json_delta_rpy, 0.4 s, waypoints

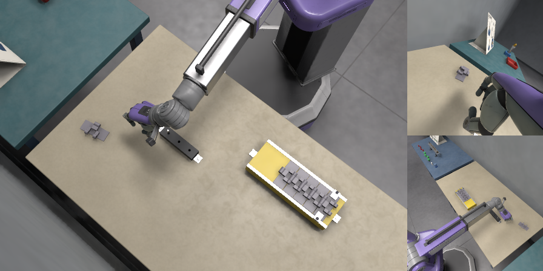R 745 227 74, 16 6 -99, 45 -89 2, 11, tips 18 26 104, 18 68 105, 7 36 87, -8 31 78, -18 32 70. Base. Camera 801 751 1426, -16 -29 -95, -88 47 1

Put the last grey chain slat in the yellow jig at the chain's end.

{"arm": {"position": {"x": 80.9, "y": -65.0, "z": -16.5}, "rotation": {"roll": -2.1, "pitch": 3.5, "yaw": 2.9}, "thumb": {"thumb_x": 0.0, "thumb_y": 0.2, "thumb_z": -0.1}, "index": {"index_x": 0.0, "index_y": -0.2, "index_z": -0.1}, "middle": {"middle_x": 0.0, "middle_y": 0.1, "middle_z": -0.7}, "ring": {"ring_x": 0.0, "ring_y": -0.1, "ring_z": -0.3}, "little": {"little_x": 0.6, "little_y": 0.0, "little_z": -0.5}}, "base": {"forward": 0.1, "left": -0.2, "turn_left": 0.0}}
